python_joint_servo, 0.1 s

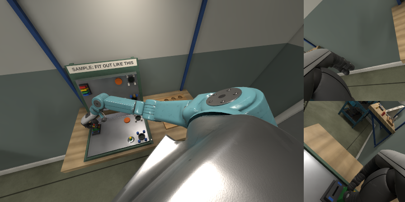R joints 47 12 -41 61 55 -58 -34, 563 -72 68, 2 2 -100, 56 83 3, 0, tips 16 38 123, 16 56 125, 6 44 74. L joints 11 65 -5 144 49 -88 49, 359 302 255, 0 0 -100, -100 0 0, 96, tips 15 12 123, 21 -106 124, 4 -106 125. Torso joints 436. Base. Head -50 46. Camera 81 -61 634, 45 -53 -72, -76 -65 0
right.servo_j([0.813, 0.208, -0.715, 1.056, 0.958, -1.014, -0.596])
right.gripper.move(0.000)
right.move_thumb(0.016, 0.038, 0.123)
right.move_index(0.016, 0.056, 0.125)
right.move_middle(0.006, 0.044, 0.074)
left.servo_j([0.184, 1.140, -0.090, 2.511, 0.847, -1.539, 0.858])
left.gripper.move(0.096)
left.move_thumb(0.015, 0.012, 0.123)
left.move_index(0.021, -0.106, 0.124)
left.move_middle(0.004, -0.106, 0.125)
torso.move(0.436)
base.move(0.000, 0.000, 0.000)
head.move(-0.869, 0.804)

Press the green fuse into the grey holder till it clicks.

right.servo_j([0.818, 0.203, -0.722, 1.040, 0.949, -1.028, -0.592])
right.gripper.move(0.021)
right.move_thumb(0.014, 0.018, 0.125)
right.move_index(0.014, 0.074, 0.125)
right.move_middle(0.006, 0.044, 0.075)
left.servo_j([0.197, 1.137, -0.096, 2.508, 0.850, -1.544, 0.857])
